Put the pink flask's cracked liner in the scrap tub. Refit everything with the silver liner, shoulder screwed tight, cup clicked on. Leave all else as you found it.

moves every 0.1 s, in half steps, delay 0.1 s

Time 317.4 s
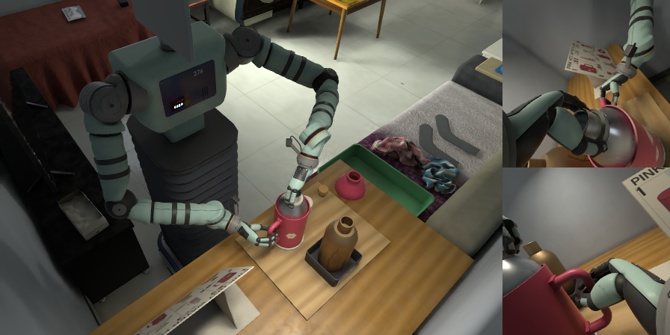C548 R523750399593526527528500404005t513530605i518548605m503548605e406720406 L537721415502600498543501590051t514493604i518430605m503430605e565678506

Lt500488500i499507500m500505500
Lt500496500i500502500m500502500
Lt500501500i500499500m500499500
Lt500501500i500499500
Lt500501500i500498500m500498500
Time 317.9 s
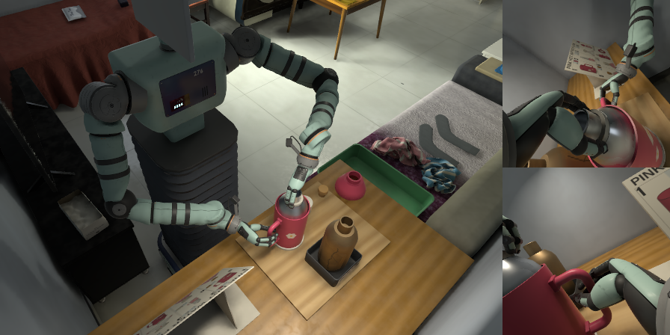C548 R523750399593526527528500404005t513530605i518548605m503548605e406720406 L537721415502600498543501590054t514495604i518428605m503429605e565678506

Lt500502500i500498500m500497500
Lt500505500i500494500m500494500
Lt500507500i500492500m500492500
Lt499505500
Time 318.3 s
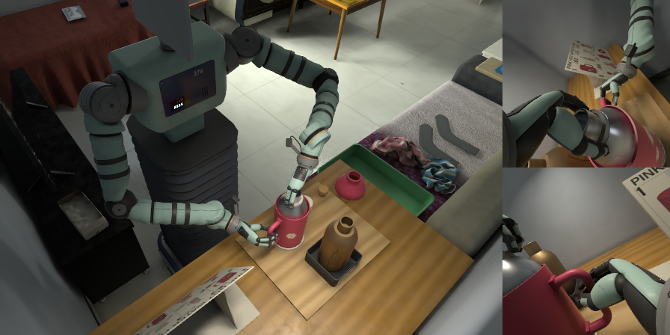C548 R523750399593526527528500404005t513530605i518548605m503548605e406720406 L537721415502600498543501590065t514500604i518422605m503423606e565678506

hold
hold
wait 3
L497494499
L496480501500494500500
